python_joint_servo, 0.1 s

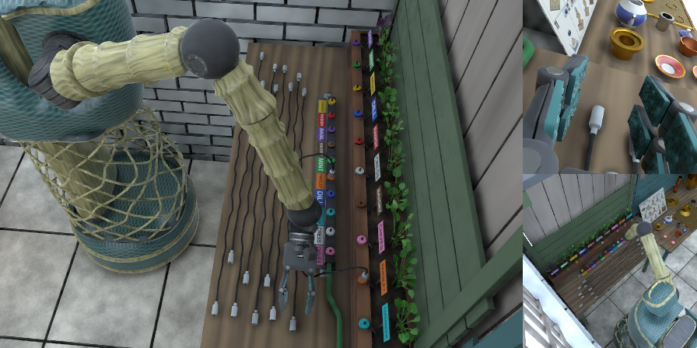R joints 125 16 -15 98 86 57 152, 707 -694 84, -5 -90 -43, -100 5 0, 50. Torso joints 597. Base. Camera 649 -1117 1246, -3 57 -82, 100 6 0
arm.servo_j([2.186, 0.280, -0.254, 1.711, 1.506, 0.991, 2.648])
arm.gripper.move(0.050)
torso.move(0.597)
base.move(0.000, 0.000, 0.000)

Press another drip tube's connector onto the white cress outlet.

arm.servo_j([2.174, 0.276, -0.253, 1.707, 1.505, 0.999, 2.663])
